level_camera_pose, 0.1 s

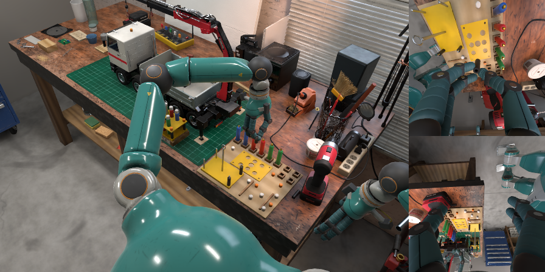R 341 746 478, -25 94 22, -67 0 -74, 110, tips 0 -64 146, 12 63 147, -12 63 147. L 179 741 790, 8 99 -13, 83 1 56, 2, tips 0 11 145, 12 -11 147, -12 -6 146. Base. Camera 1735, 0 69 73, 100 0 0
R585686370475594522433500426110t500500500i500500500m500500500 L545685448508599487583501556002t500500500i500500500m500500500 B500500500

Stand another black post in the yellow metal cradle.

L532686451507599487583502556000t500497499i500504499m500499500
